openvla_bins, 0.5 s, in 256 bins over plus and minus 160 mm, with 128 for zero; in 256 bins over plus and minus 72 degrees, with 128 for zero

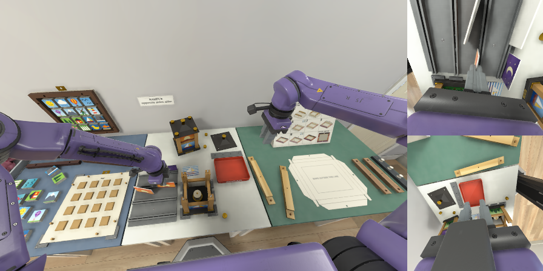R 242 10 531, 0 67 74, 9 74 -67, 22. L -191 221 640, 0 67 74, -1 -74 67, 2. Base. Camera 702, 0 -67 -74

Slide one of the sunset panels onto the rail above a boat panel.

128 128 128 128 128 128 60 166 98 62 128 126 126 0 128 128 128
